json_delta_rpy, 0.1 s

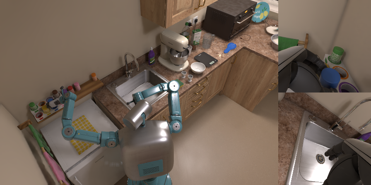R 410 3 1074, 0 0 -100, 100 0 0, 96, tips 15 -12 123, 21 106 124, 4 106 125. L 505 678 1179, 67 52 -54, 62 -79 1, 35, tips 15 -21 124, 21 -71 125, 4 -71 125. Base. Camera -638 98 2399, 65 -8 -75, -19 -98 -6

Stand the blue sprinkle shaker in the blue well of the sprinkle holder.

{"left": {"position": {"x": 0.4, "y": -0.9, "z": -2.1}, "grip": 0.21}}
